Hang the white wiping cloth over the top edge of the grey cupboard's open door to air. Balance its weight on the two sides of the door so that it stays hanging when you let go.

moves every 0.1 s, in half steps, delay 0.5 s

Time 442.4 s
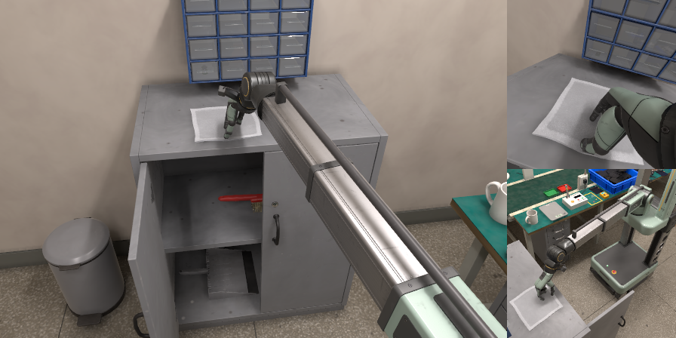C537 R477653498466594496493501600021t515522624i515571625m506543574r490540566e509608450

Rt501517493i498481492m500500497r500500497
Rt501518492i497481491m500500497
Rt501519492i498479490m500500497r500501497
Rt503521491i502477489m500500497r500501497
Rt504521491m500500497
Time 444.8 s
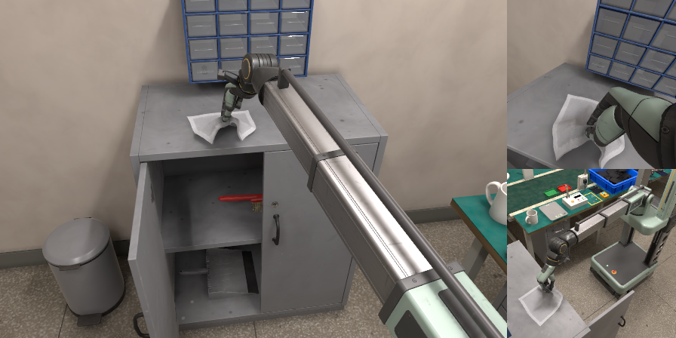C537 R475635492466594497483497598000t514541622i517556624m506545563r490543556e509592444

R439432421516460502500
R446452428514464500500
R462470448510474500500
R480484470
hold
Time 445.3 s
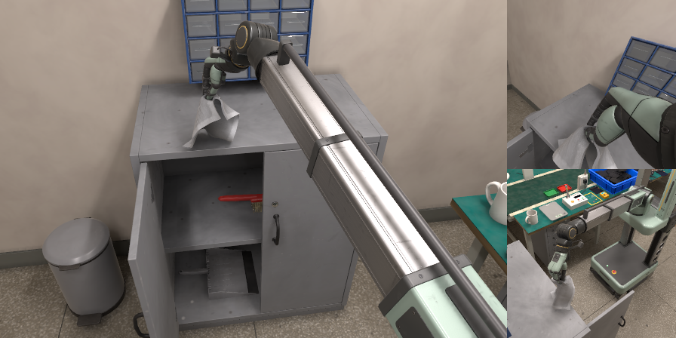C537 R464613478468595499453485587000t514541622i516556625m506545563r490543556e506576434

hold
hold
hold
hold
R501498497500498500500
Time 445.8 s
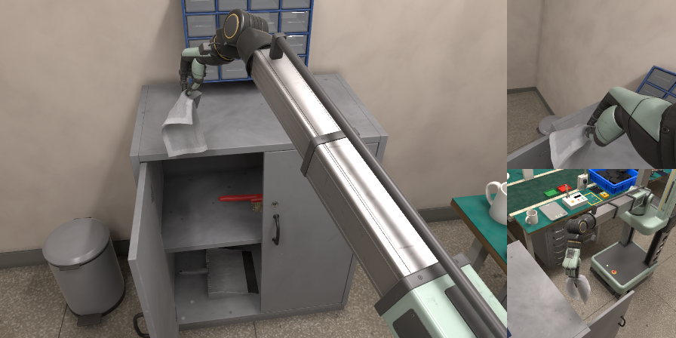C537 R456606467468595500439480577000t514541622i516556625m506545563r490543556e503571427

R492498481503492501500
R482498459507484500500
R467500430512472499500
R456500407514462500500
R447502393517456500500
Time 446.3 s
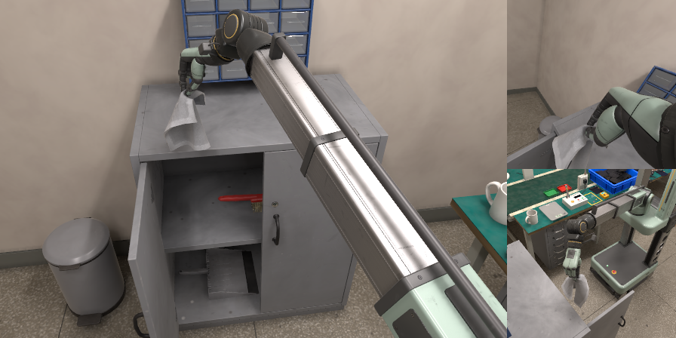C537 R456606467468595499439480577000t514541622i516556625m506545563r490543556e503571427

R442502387517454500500
R438506387519454499500
R434508393519454499500
R426514398517454500500
R420520407517454500500
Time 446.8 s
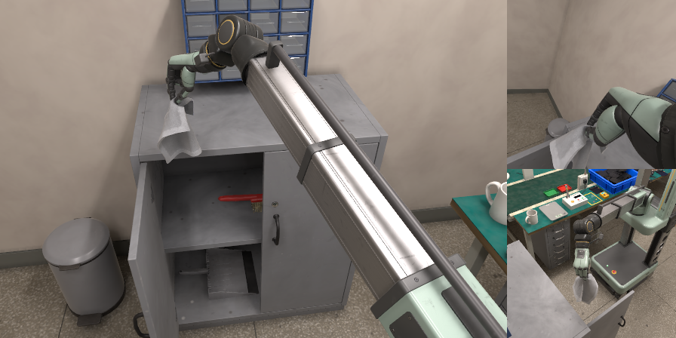C537 R449606453468595501425474561000t515541622i516556625m506545563r490543556e500573417

R411530423517454500500
R403540440517456500500
R404554462517456500500
R413568479517458500500
R445582494513466501500
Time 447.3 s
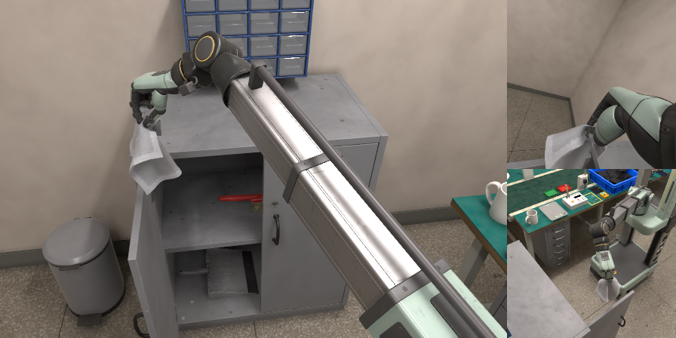C537 R435609430468595503410468529000t515541622i516556625m506545563r490543556e490577404

R481588504508478502500
R522582507
R550572509
R573554511500498500500
R584540513
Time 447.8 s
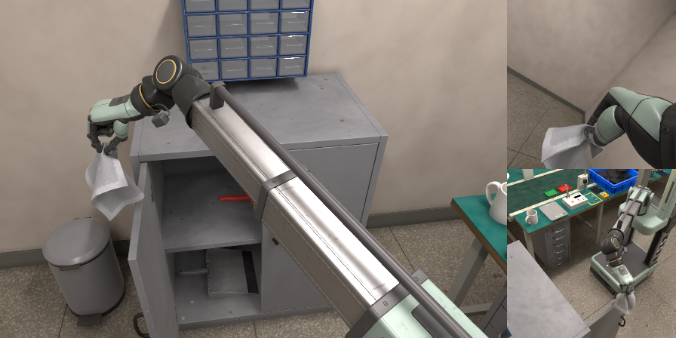C537 R416621421467594505406467495000t516541622i516556625m506545563r490543556e474587404

R586536512
R584540513
R571550512
R560560510
R546570507
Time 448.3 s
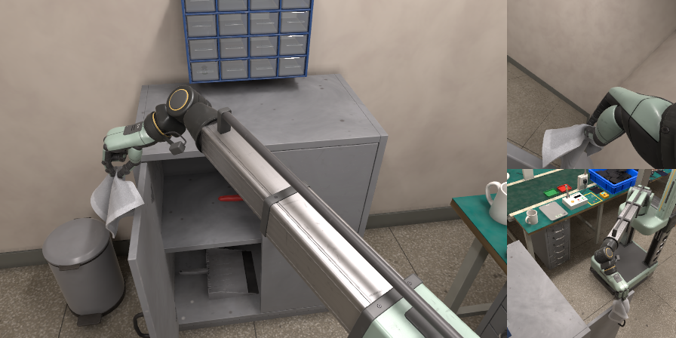C537 R427637423466594505406466490000t516541622i516556625m506545563r490543556e482600407

R535574505
R524572503
R516570502
R508566502
R504562502
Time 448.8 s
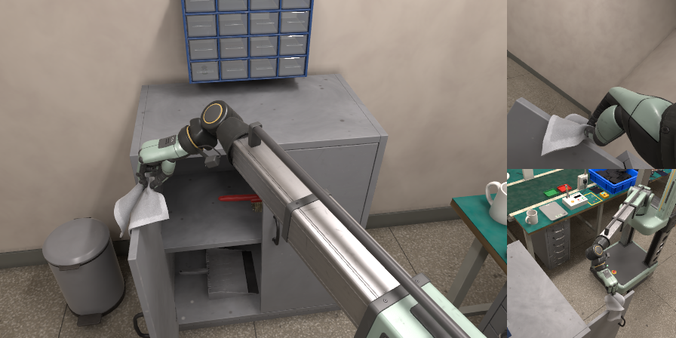C537 R439647425466594505406466490000t516541622i516556625m506545563r490543556e495610408

R503552501
R503540501
hold
R501510502
hold
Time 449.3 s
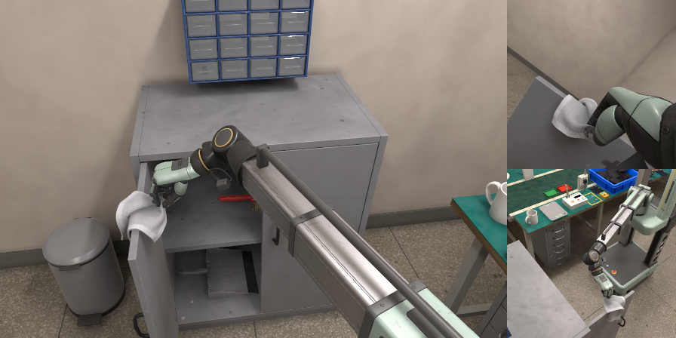C537 R442663426466594505406466490000t516541622i516556625m506545563r490543556e498623408

hold
hold
R502506499
R503514501
R504520499
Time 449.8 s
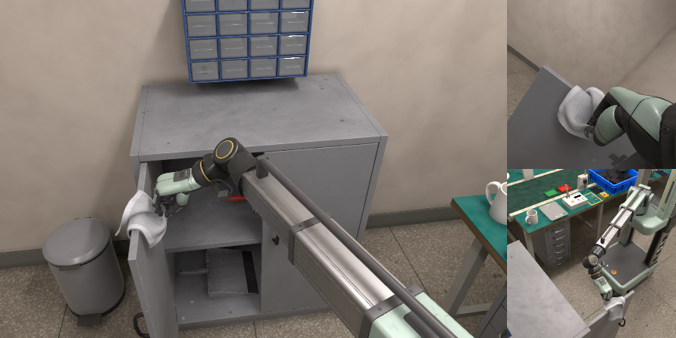C537 R443668426466594505406467490000t516541622i516556625m506545563r490543556e498628408

R504518502
R504512502
hold
hold
hold
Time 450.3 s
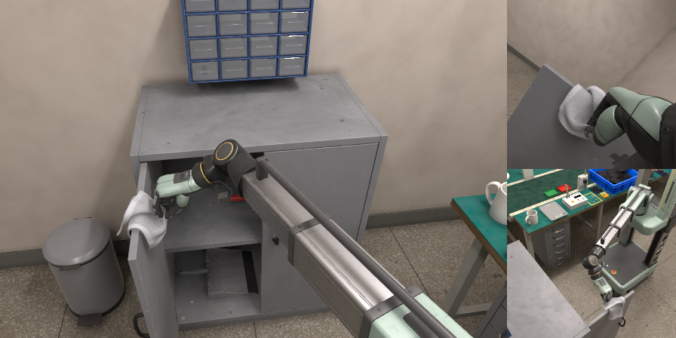C537 R443670426466594505406467490000t516541622i516556625m506545563r490543556e498630408

hold
Rt502520491i505477489m500500501r500499501
R502498499t500502498i501495497m500499505r500499505
Rt499485502i500512501m500499510r500497509
Rt499480502i499516501m500499506r500498508
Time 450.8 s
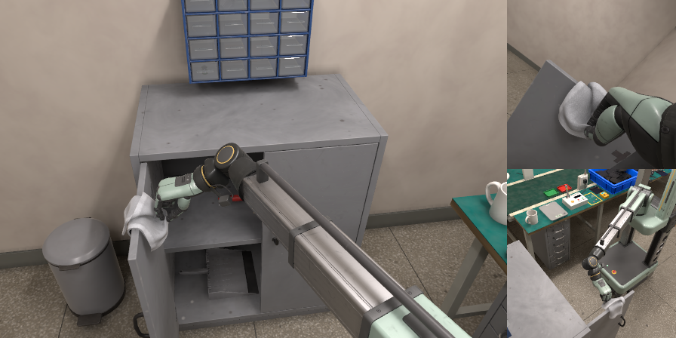C537 R443672426466594505406467490000t516541622i516556625m506545563r490543556e498631408

Rt499479502i499518501m500500503r500499505
Rt499490500i499508500m500500502r500500503
Rt500497500
Rt500501500i500499500m500500503r500500501
R513490501i500499500
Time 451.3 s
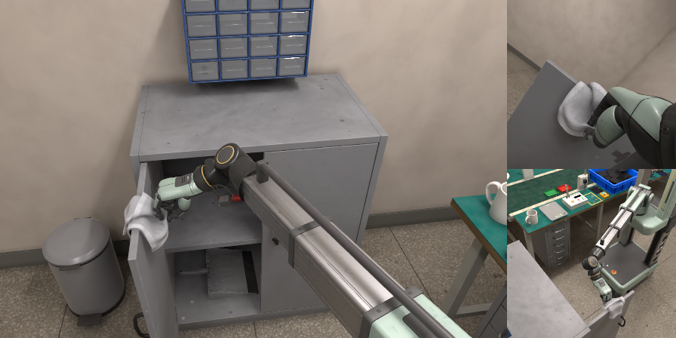C537 R443672426466594505406467490015t516526624i516569625m506543571r490540564e498631408

R530476501
R553452496
R569430484
R577412471
R576404463
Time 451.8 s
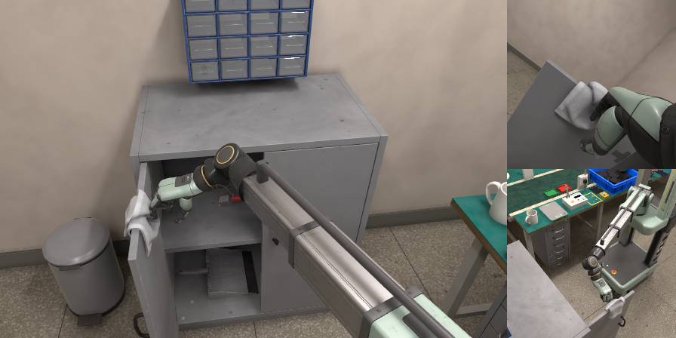C537 R444671426466594505406467490023t515521624i515573625m506543574r490540566e498631408

R569400455
R563398450500500500500
R556406450
R546418454
R536436464
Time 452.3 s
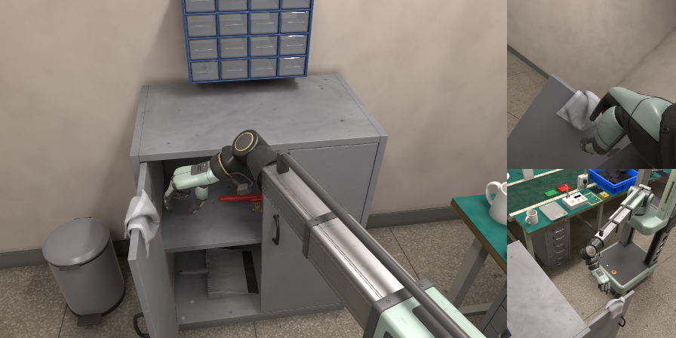C537 R458655422466594505406467490023t515521624i515573625m506543574r490540566e510619404

R526452475
R516470484
hold
R503494498
hold
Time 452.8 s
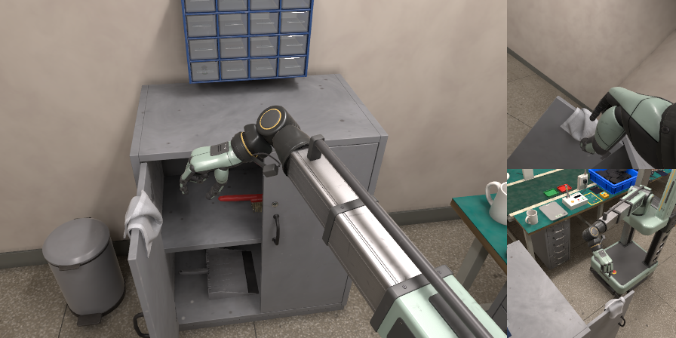C537 R468639413466594505406467490023t515521624i515573625m506543574r490540566e521603394

hold
hold
hold
hold
R500500500
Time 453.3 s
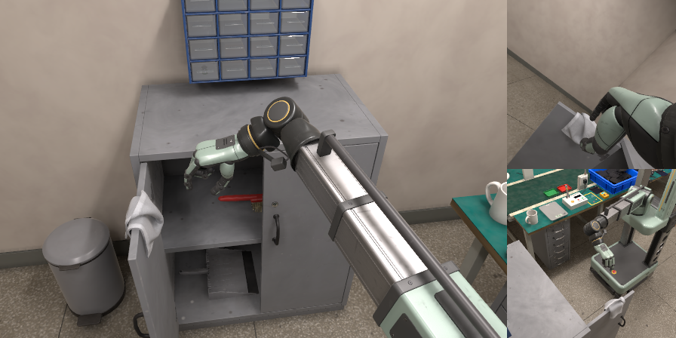C537 R470635411466594505406467490023t515521624i515573625m506543574r490540566e523600392

hold
hold
R501500502
hold
hold
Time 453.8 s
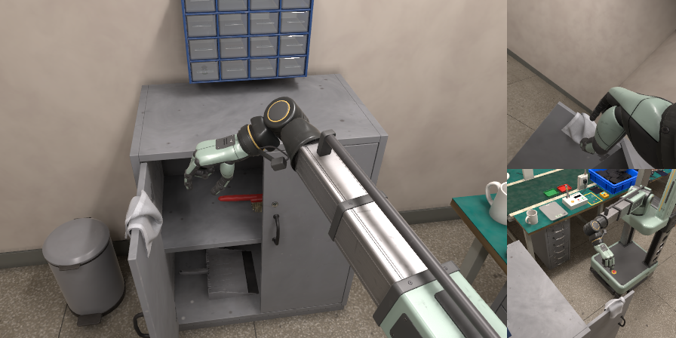C537 R470635411466594505406467490023t515521624i515573625m506543574r490540566e523600392

hold
hold
hold
hold
hold
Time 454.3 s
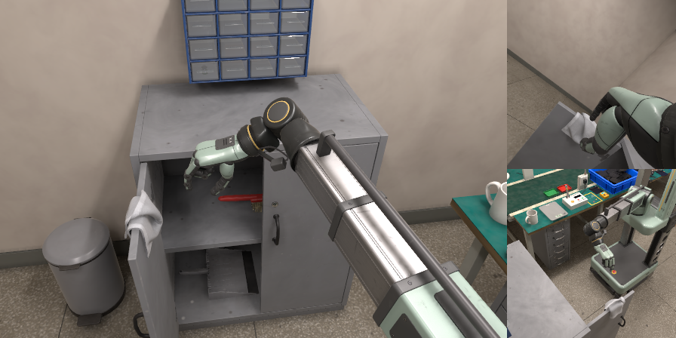C537 R470635411466594505406467490023t515521624i515573625m506543574r490540566e522600392

hold
hold
hold
hold
hold
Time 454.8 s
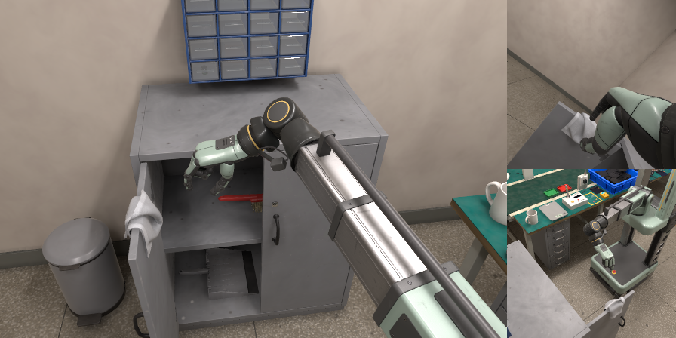C537 R470635411466594505406467490023t515521624i515573625m506543574r490540566e522600392

done
